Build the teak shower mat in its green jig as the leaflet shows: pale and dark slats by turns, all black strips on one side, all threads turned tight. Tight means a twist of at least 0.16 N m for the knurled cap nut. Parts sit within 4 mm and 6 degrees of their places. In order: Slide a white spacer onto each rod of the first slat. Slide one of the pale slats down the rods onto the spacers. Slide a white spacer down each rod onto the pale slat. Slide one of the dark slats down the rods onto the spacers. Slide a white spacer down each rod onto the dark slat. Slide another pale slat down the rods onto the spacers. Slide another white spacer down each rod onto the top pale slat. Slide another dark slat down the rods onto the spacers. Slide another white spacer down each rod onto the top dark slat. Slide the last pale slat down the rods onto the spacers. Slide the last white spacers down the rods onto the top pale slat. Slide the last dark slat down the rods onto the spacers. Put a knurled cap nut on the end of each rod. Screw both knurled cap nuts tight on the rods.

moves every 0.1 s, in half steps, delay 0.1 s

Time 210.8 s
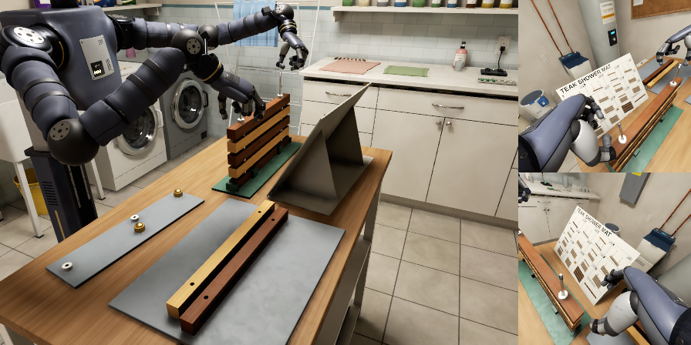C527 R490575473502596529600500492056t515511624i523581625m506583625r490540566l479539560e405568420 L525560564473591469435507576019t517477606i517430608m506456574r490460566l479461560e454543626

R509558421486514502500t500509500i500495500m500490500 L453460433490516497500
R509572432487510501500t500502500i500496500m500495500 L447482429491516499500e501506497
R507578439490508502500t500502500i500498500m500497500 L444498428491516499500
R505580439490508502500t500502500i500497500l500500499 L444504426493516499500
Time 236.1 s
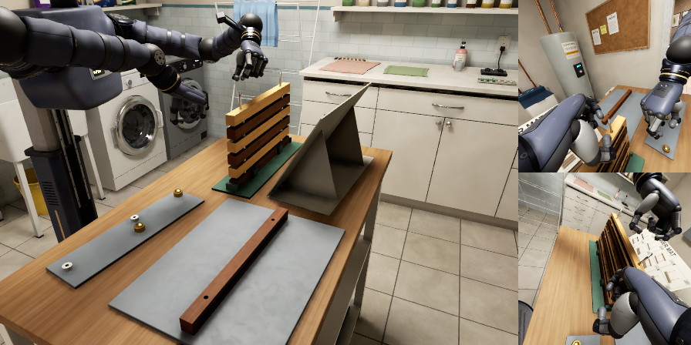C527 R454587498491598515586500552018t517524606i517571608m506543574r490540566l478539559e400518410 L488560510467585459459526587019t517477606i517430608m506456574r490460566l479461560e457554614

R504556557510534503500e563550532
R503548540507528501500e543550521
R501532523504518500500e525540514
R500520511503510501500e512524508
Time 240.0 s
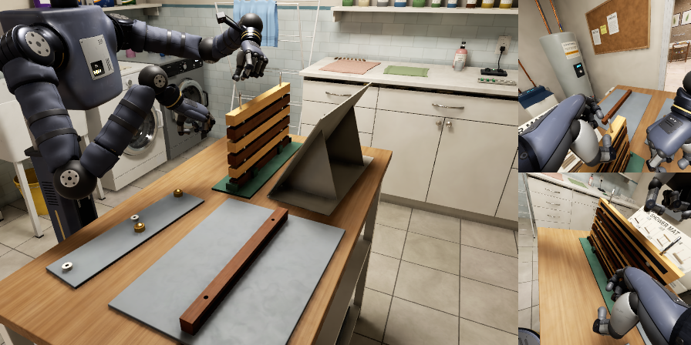C527 R454599508492597523595500532018t517524606i517571608m506543574r490540566l478539559e391602443 L488560509467585459459526587019t517477606i517430608m506456574r490460566l479461560e456554615

R479506465502504499500 L443468519503490501500
R471510449503504501500 L420456522505488502500
R465512436503504501500 L408450518505486502500
R464514428503504501500 L405452511505484502500
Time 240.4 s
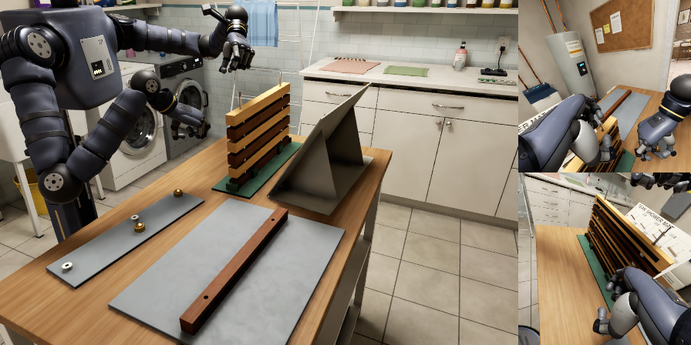C527 R450601499493597524596500529018t517524606i517571608m506543574r490540566l478539559e379601435 L474552514470586459451523584019t517477606i517430608m506456574r490460566l479461560e454549624

R465516426503504501500 L402456499505484502500
R463516426503504501500e411478457 L404462483507486501500e510450492
R463514426503506501500e409474464 L412476458508488503500
R464514428503506501500e411470467 L421490433508488503500
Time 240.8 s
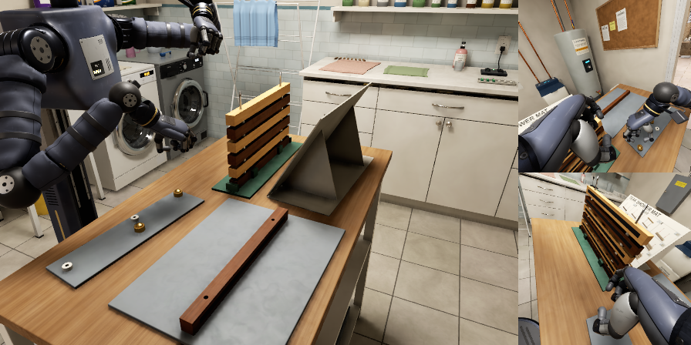C527 R441604483493596527597500526018t517524606i517571608m506543574r490540566l478539559e359596425 L453543512475588459441519579019t517477606i517430608m506456574r490460566l479461560e456539622

R465516426503504501500e411466474 L439504415505492502500
R465516426503504501500 L459516405505496502500
R464516428503506501500 L476526400505498502500
R464516428503506501500 L485532400503500501500
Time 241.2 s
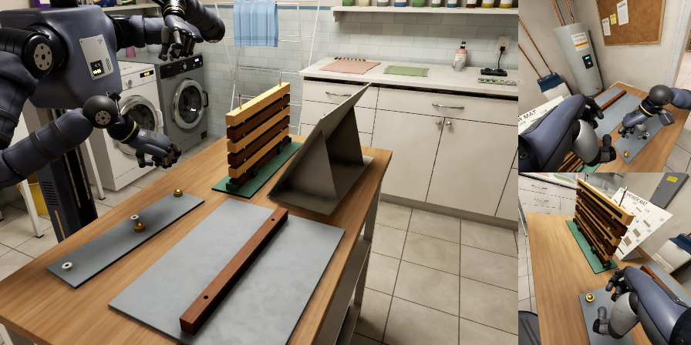C527 R433607467494596529597499522018t517524606i517571608m506543574r490540566l478539559e340588421 L441545493475589463437514576019t517477606i517430608m506456574r490460566l479461560e462534599

R464516428503504501500 L491538400503500501500
R464516428503504501500 L496542400
R464516428503506501500e449494523 L497548404501498502500e491514415
R464516428503506501500e456498525 L495554409503496501500
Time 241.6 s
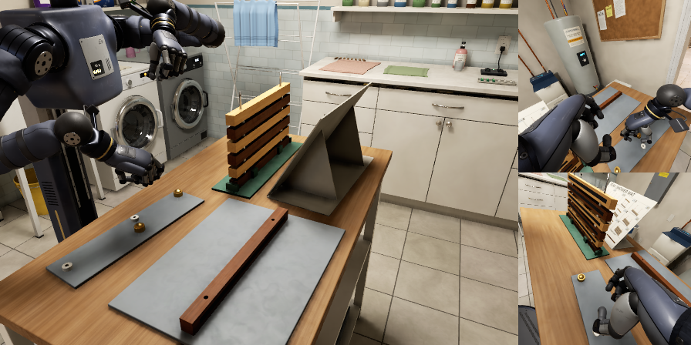C527 R425610451495595532598499518018t517524606i517571608m506543574r490540566l478539559e326585425 L439554471474590465437512577019t517477606i517430608m506456574r490460566l479461560e461537578

R462514429503504501500 L492562417503494501500e483504423
R462514429503504501500e470494517 L488572423503490503500e483484431
R464514428503504501500e486492512 L486580434503484503500e481488437
R464516428503504501500e481490512 L483588449503480501500
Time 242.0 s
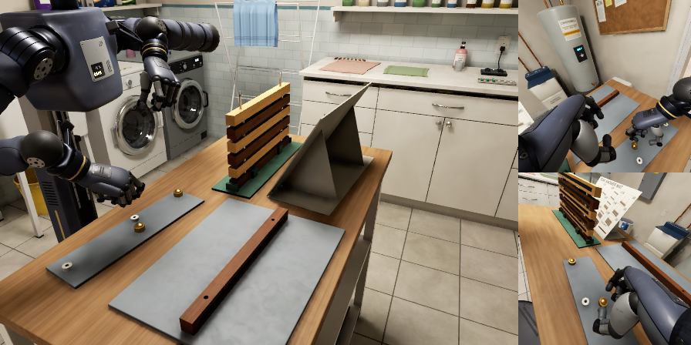C527 R417613435496594534599499515018t517524606i517571608m506543574r490540566l478539559e319584429 L437568452474591466432508573019t517477606i517430608m506456574r490460566l479461560e457535562

R465516430503506501500 L479598465503476503500e474560448
R464514428501506502500 L476600479503474503500e473576459
R464516428501504502500 L472604496503470503500e467598472
R465516430503504501500 L471602508503468503500e458618483
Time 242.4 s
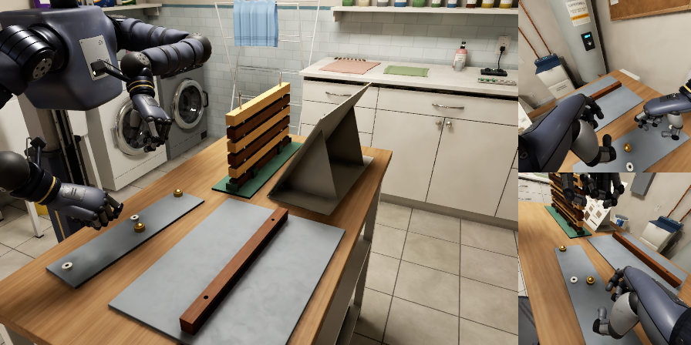C527 R409617419497593536599499511018t517524606i517571608m506543574r490540566l478539559e316582430 L432590445479591465420505560019t517477606i517430608m506456574r490460566l479461560e450552553

R466514432503504501500 L467600520503468503500e449626493
R466512434503504501500 L470596527503468501500e452600500
R473510444501504502500 L472584527503472501500
R478510457501504502500 L477570522503478501500
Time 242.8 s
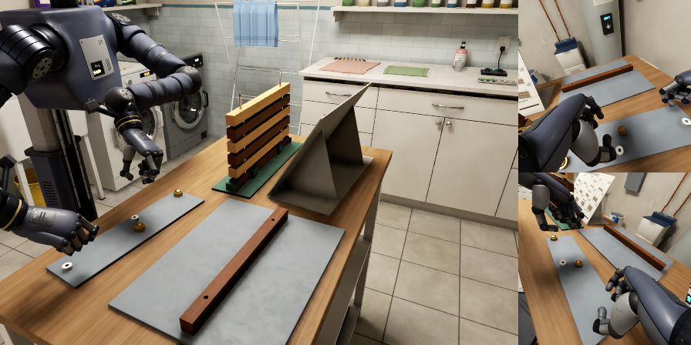C527 R401620404498592539600499507018t517524606i517571608m506543574r490540566l478539559e317581428 L425612450486592462408502539019t517477606i517430608m506456574r490460566l479461560e441573552

R487506473 L485550517503484501500
R493502483 L491528510503490501500
R497500493 L496512506
hold
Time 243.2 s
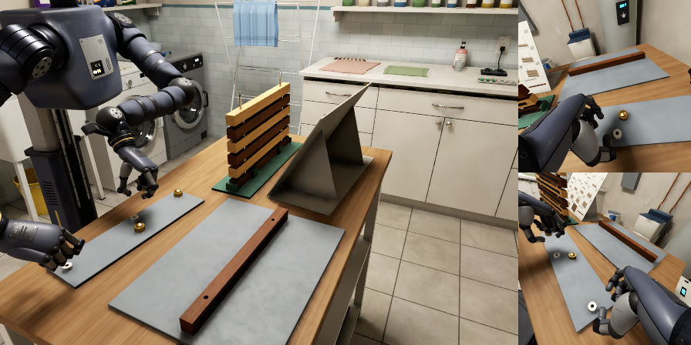C527 R399621398498592539600500506018t517524606i517571608m506543574r490540566l478539559e318581427 L422621453489592462404500529019t517477606i517430608m506456574r490460566l479461560e437578552

R500500500
L500500500
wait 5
R499500503
hold
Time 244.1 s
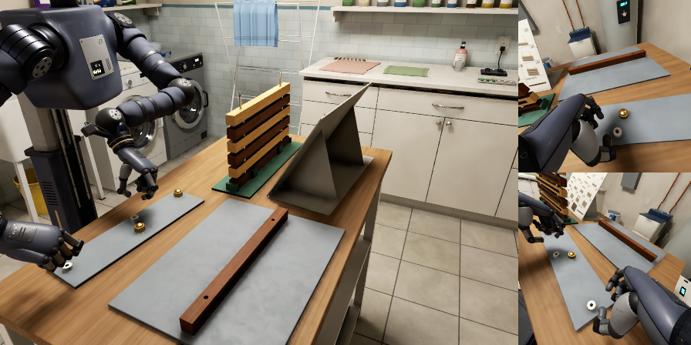C527 R399621398498592539600500506018t517524606i517571608m506543574r490540566l478539559e317581427 L422622453489592463404500529019t517477606i517430608m506456574r490460566l479461560e437578552

hold
hold
R498508505
R497516510
R499512509
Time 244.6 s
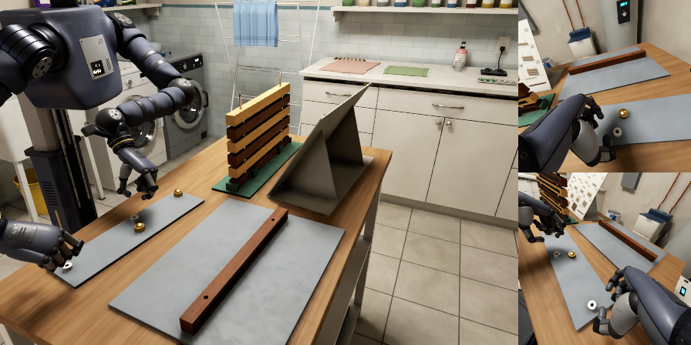C527 R398623399498592539600500506018t517524606i517571608m506543574r490540566l478539559e317582429 L422622453489592463404500529019t517477606i517430608m506456574r490460566l479461560e437578552

hold
hold
hold
R500506504 L500508496500506500500
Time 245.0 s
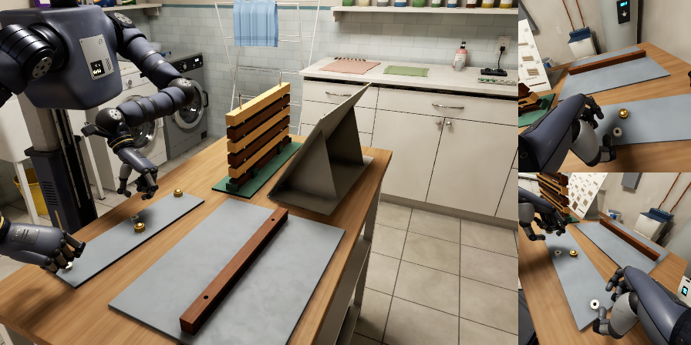C527 R398624400498592539600500506018t517524606i517571608m506543574r490540566l478539559e317582429 L422622453489592463404500529019t517477606i517430608m506456574r490460566l479461560e437578552

R499514509 L499518492500512500500e496510506
R499526513 L497528486500522500500e491522510
R499534518 L496536480500528500500e486528514
R500536515 L497540482498528501500e483528511
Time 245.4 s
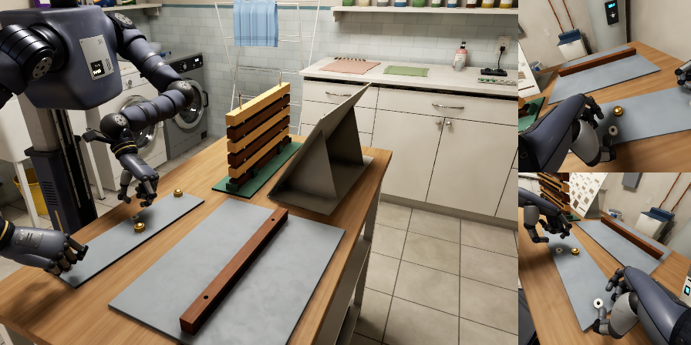C527 R398629402498592539600500506018t517524606i517571608m506543574r490540566l478539559e316584431 L421628450483592465410500543019t517477606i517430608m506456574r490460566l479461560e435582553

R499530509 L496538484498524501500
R498524505 L496532491500514500500
R499516503 L498522496e503496497
L500510500
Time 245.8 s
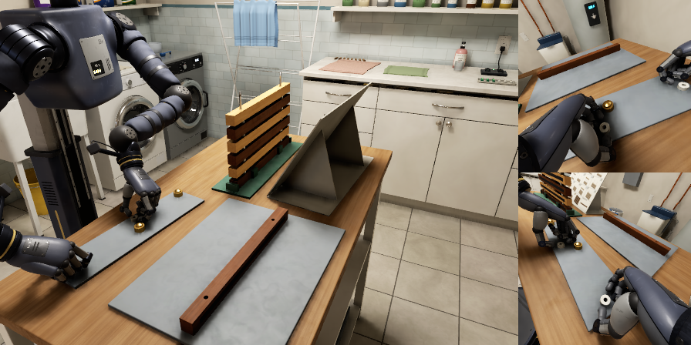C527 R398635404498592539600500506018t517524606i517571608m506543574r490540566l478539559e317586433 L421635447479592467415500553019t517477606i517430608m506456574r490460566l479461560e434584554

hold
R500500500
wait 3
Rt500505500i500495500 Lt500495500i500505500
hold
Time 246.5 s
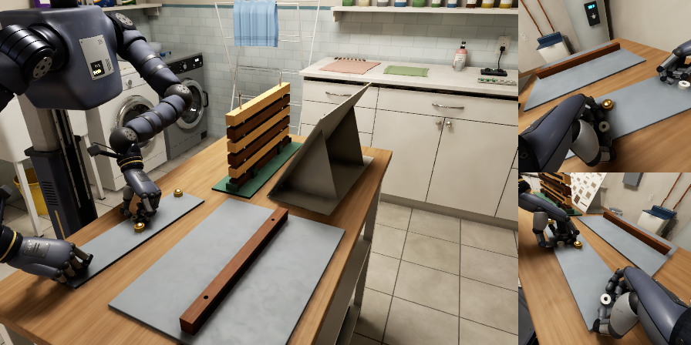C527 R398635404498592539600500506017t517524606i517570608m506543574r490540566l478539559e317586433 L421635448479592467415500553017t517476606i517431608m506456574r490460566l479461560e434584554

Ri500495500 Li501505500
Ri500495500 Li501505500
Ri500495500 L500500500i501505500
Rt501502500i501495500 Lt500498500i500505500
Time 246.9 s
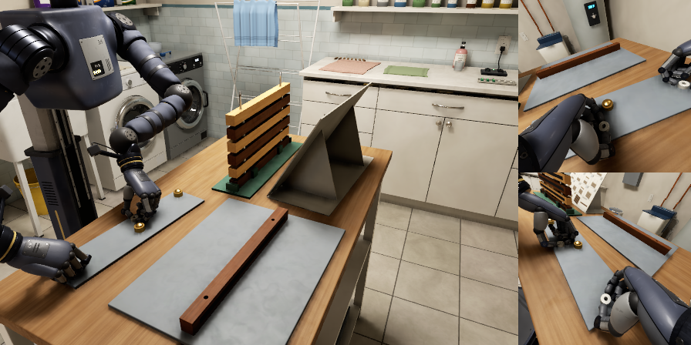C527 R398635404498592539600500506009t517529606i518563608m506543574r490540566l478539559e317586433 L421635448479592467415500553010t517472606i518437608m506456574r490460566l479461560e434584554

Rt501503500i501495500 Lt500497500i500505500
Rt500499500i500499500 Lt500499500i500502499
Rt500502499i501497498m500500499r500500499l501500499 Lt501497498i501504497m500500498r500500498l500500498
Rt500506497i501495496m500500497r500500497l501500497 Lt501494497i501506496m500500497r500500497
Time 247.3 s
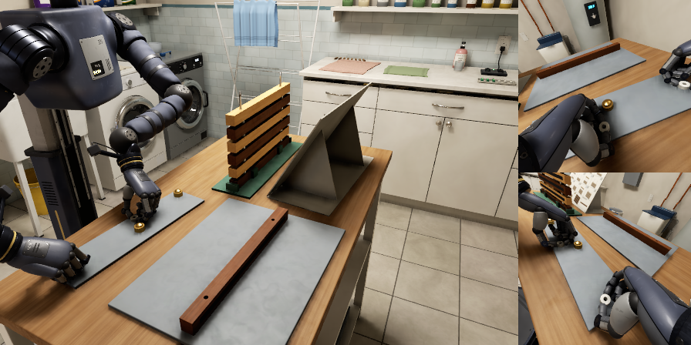C527 R398635404498592539600500506008t518529606i518561608m506543574r490540566l479539559e317586433 L421635448479592467415500553008t517471606i518439608m506456574r490460566l479461559e434584554

Rt500508497i501493496 Lt500496498i501505497m500500497r500500497l501500497
Rm500500497r500500497l501500497 Lt499499499i500503498m500500497r500500497
R501492502t500507497i501491496m500500497r500500497l501500498 L500490500m500500497r500500497l501500497
R501480502t501507497m500500497l500500498 L500474500m500500497r500500497e495508504
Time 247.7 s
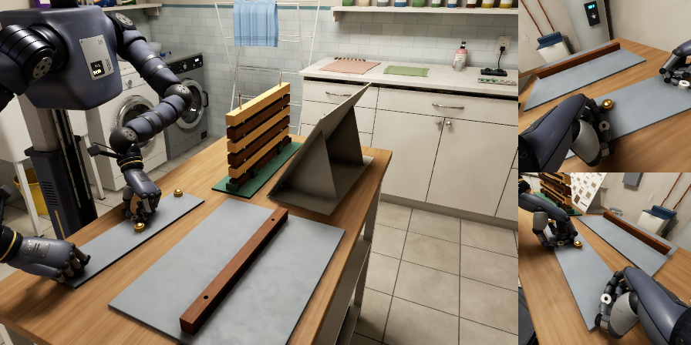C527 R398634404498592539600500506006t517531606i518561608m506543570r490540562l479539556e317586433 L421634447479592467415500553007t517470606i518439608m506456570r490460562l479461556e434583554

R501466502m500500497r500500497l500500498 L500456506m500500497l500500498e490518513
R505450507 L503440518500498500500e495518519
R517442519m500500497r500501497l500501498 L513430538500496500500m500500497r500499499l500499499
R532444535 L521432561500492500500r500499499l500499499e539486542
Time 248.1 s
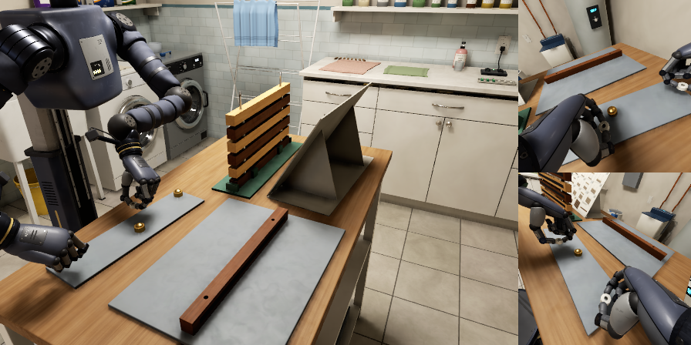C527 R400624405498592539600500506006t518531606i518561608m506543567r490540559l479540553e315583431 L422622452480592467414500552007t517470606i518439607m506456566r490460560l479460554e435586558

R544450549t500506497m500500497r500501498l500501498 L527436577500490500500t500498499i501505498m500499498r500499498l500499498e546478555
R551454557 L530440585500490500500t500497499m500499498e541482563
R555456560 L533440586500490500500t500496498i501506497r499499498l500499498e537484565
R554456562m500501499r500501499l500501499 L535444585501492502500t500496498i501507497e534482568
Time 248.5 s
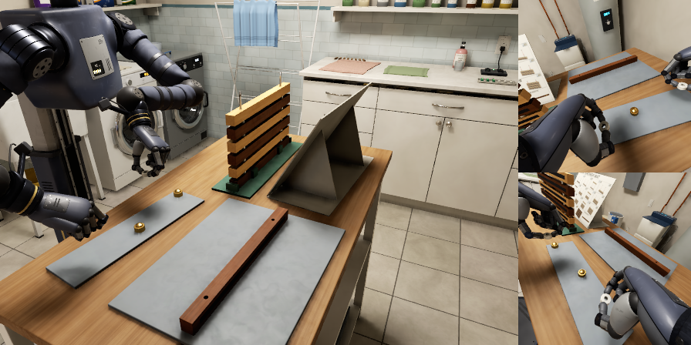C527 R411614417497592539600500506006t518531606i518561608m506543564r490541557l478541552e318582428 L429608470483592465411500545007t518469606i518438608m506455564r490459558l479459552e444582571

R555456560 L541446585501494502500t500495497i502508496m500500499r500499499l500499499e532476573
R556456562 L548448584r500499499
R556456562m500501499r499502499 L553450582
R556456562 L559454580502502499500i501508496r500499499e515480585
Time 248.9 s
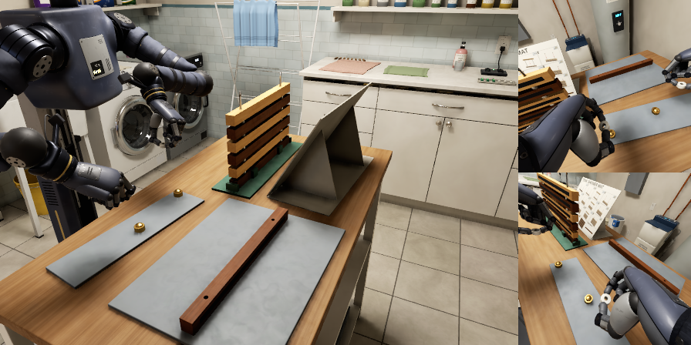C527 R423604431497592539600500506006t518531606i518561608m506544563r490542556l478542551e325580422 L439596488483592464409500542007t518469606i519438608m506455563r490458556l478458551e450577589

R555456560 L560456579502504499500
R555456560 L562458578500506500500
R553456560 L564458577500506500500t499498498i500506497
R554456562 L565458579501504502500t499500499i500504498
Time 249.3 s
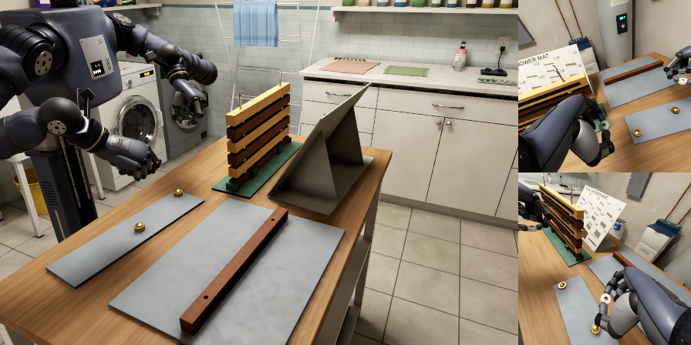C527 R435594444497592539600500506007t518531606i518561608m506545562r490543556l478542551e337574412 L453586505482592465411500546007t518469606i518438608m506455563r490457556l478458551e451571609

R552458559 L561460574501504502500m500500501r500500501l500500501
R547462552e563440459 L555464566500504500500m500500502
R543466547e561448469 L548466560500504500500l501501501
R542466543e571502495 L548468560500504500500
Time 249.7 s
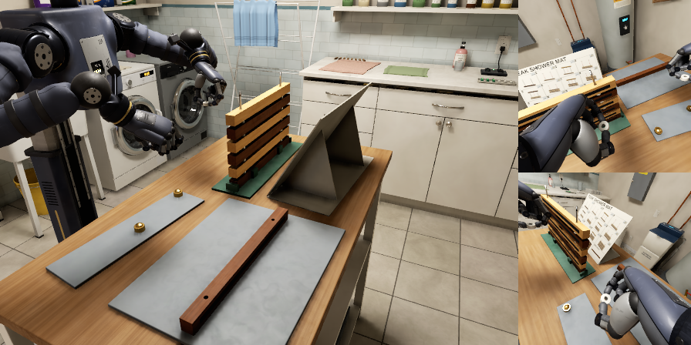C527 R446586456497592538600501506007t518531606i518561608m506545562r490543556l478542551e352562403 L465578521481592466412500548008t517470606i518439608m506455564r490457557l478458552e449564625

R545464546e583544513 L551468561500504500500
R547464552e595546521 L557466565500506500500
R551460557 L564464571500508500500
R556458562 L569464573500508500500
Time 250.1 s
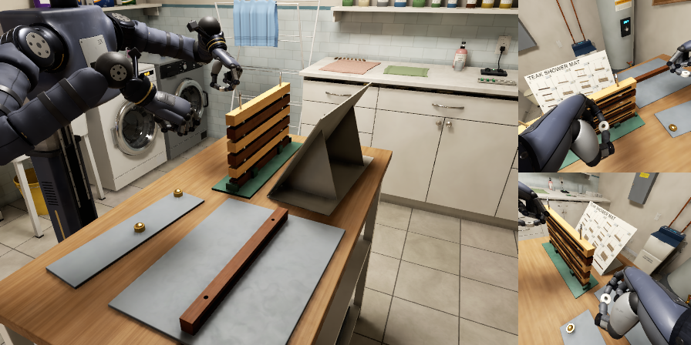C527 R456578467497592539600500506007t518531606i518561608m506545562r490543556l478542551e373571407 L478571535479592467415500552008t517470606i518439608m506455565r490457557l479459552e445558636

R556456562 L573466574500510500500r500500501
R555456560 L577470572500512500500
R555456560 L578472570500512500500
R555456560 L579474567500514500500t500498499i501505498r499500499
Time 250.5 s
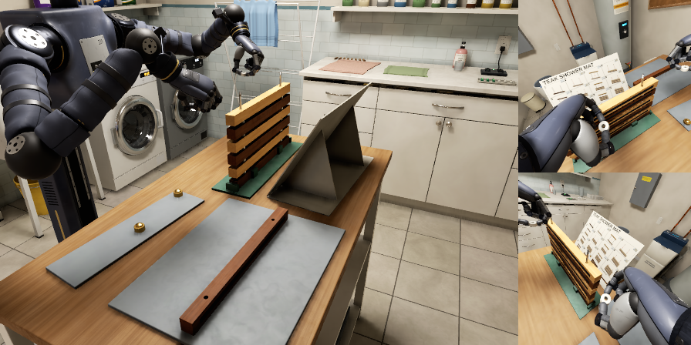C527 R469568481497592539600500506007t518531606i518561608m506545562r490543556l478542551e397572417 L494563551476592468420500559008t517470606i518439608m506455565r490458558l479459552e444553640

R553456560 L583476565502516499500t500497499m500500499l500499499
R556460557 L584478563502516499500t500496498i501506497
R559468549 L584480558500516500500i501507497m500500498r500499499
R559482534 L580490543502514499500t500495497i502508496
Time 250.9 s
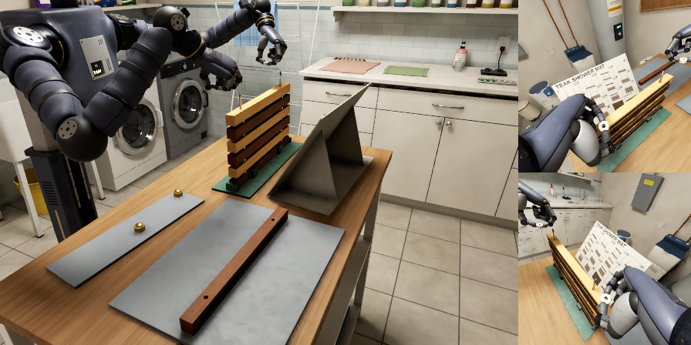C527 R481559494497592539600500506007t518531606i518561608m506545562r490543556l478542551e415567428 L513558565472592471428500569007t517469606i518438608m506455564r490457557l478458551e449549634

R557500513 L574506511501508497500
R547510498 L559516486501504497500r500500499
R529512492 L537516480
R514506492501502497500 L518512486
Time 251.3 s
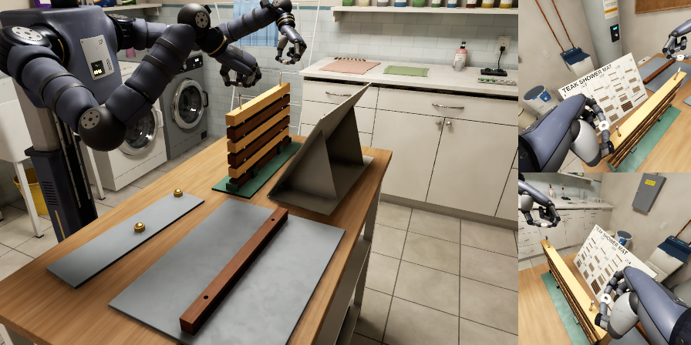C527 R492561495497592539600501506007t518531606i518561608m506545562r490543556l478542551e420565432 L526561565471592473431500573007t517469606i519438608m506455563r490457556l478458551e455545622

R504502498 L507504495t500497498i500507497
Lt500500499i500505498
Li500504498m500500501
Lr500500501l500500501
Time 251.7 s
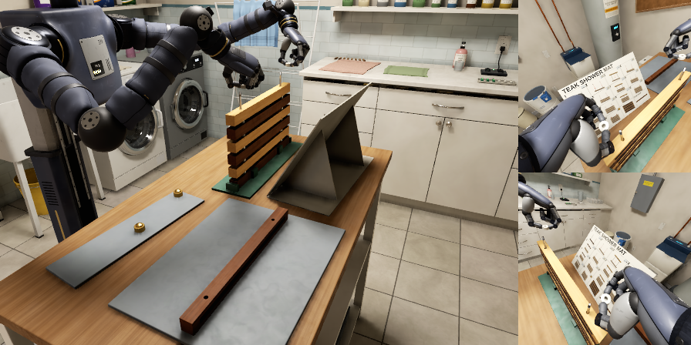C527 R492561495498592539600500506007t518531606i518561608m506545562r490543556l478542551e420566432 L527561565472592473431500572008t517470606i518439608m506455563r490457556l478458551e456545621

Lm500500502
Lt499499499r500501501
R500500500
hold
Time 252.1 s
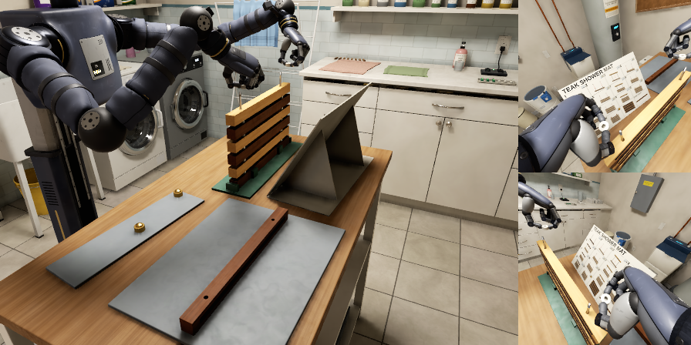C527 R493561494498592539600499506007t518531606i518561608m506545562r490543556l478542551e420566432 L527561565472592473431500572008t517470606i518439608m506455565r490458557l478458552e456545621

L500500500
hold
hold
R494502511 L487504495e496502512
R488506522 L475506491
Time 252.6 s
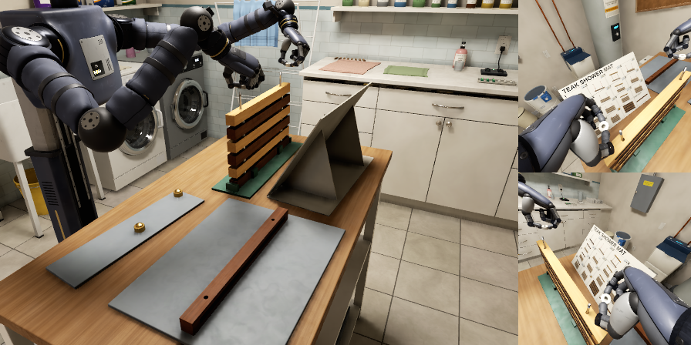C527 R492561495498592539600500505007t518531606i518561608m506545562r490543556l478542551e420566433 L526561564472592473431500572008t517470606i518439608m506455565r490458557l478458552e455545623

R484510528 L470510491
R484512528 L470514491
R490514517 L482514492
R496514506 L494512496
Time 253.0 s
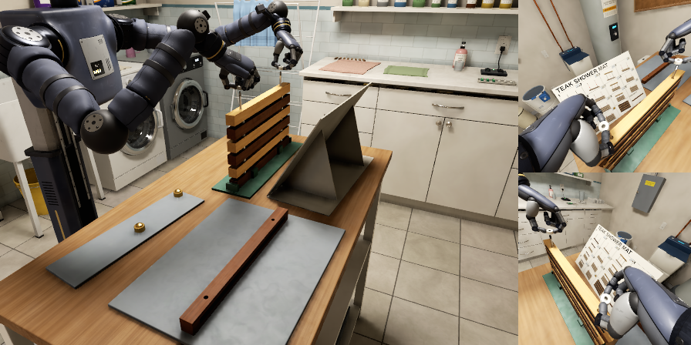C527 R489564501498592539600499506007t518531606i518561608m506545562r490543556l478542551e420568434 L520564562472592473431500572008t517470606i518439608m506455565r490458557l478458552e453549627

R500512500 L499510498
R499508498 L500510500
Rt499506497
R500500500
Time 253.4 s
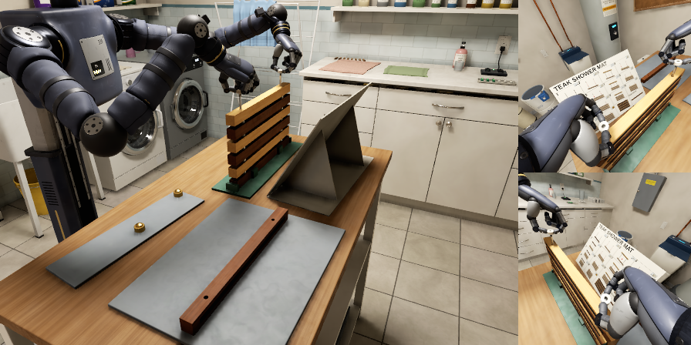C527 R489566501498592539600500505007t518531606i518561608m506545562r490543556l478542551e419569434 L520566562472592473431500572008t517470606i518439608m506455565r490458557l478458552e452550627

R500500500
hold
hold
hold
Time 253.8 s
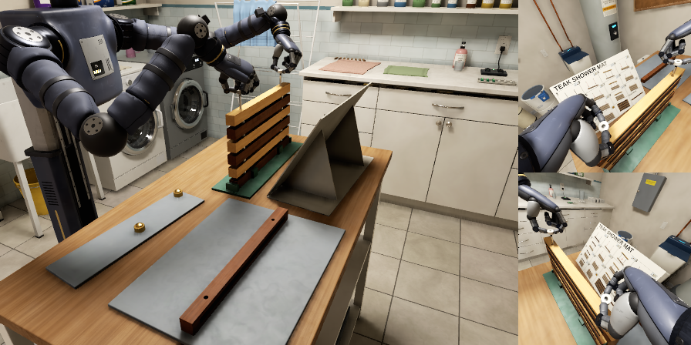C527 R489566501498592539600500506007t517531606i518561608m506545562r490543556l478542551e419569434 L520566562472592473431500572008t517470606i518439608m506455565r490458557l478458552e452550627

R500508500 L500508500
R500520500 L500520500
R500536500 L500538500
R500548500 L500548500
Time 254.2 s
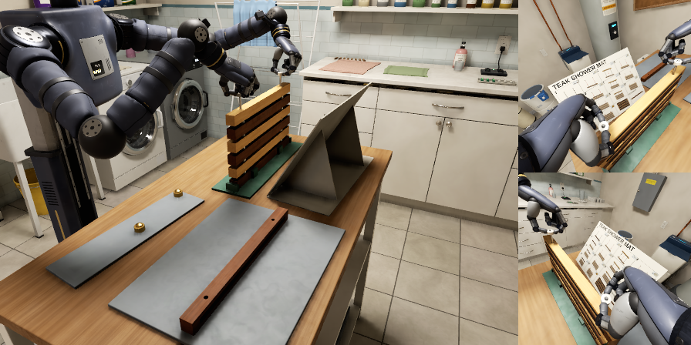C527 R489570501498592539600500506007t517531606i518561608m506545562r490543556l478542551e417572434 L520571562472592473431500572008t517470606i518439608m506455565r490458557l478458552e452552627

R500542500 L498542501
R498528501 L498528501
R498514501 L500512500
hold
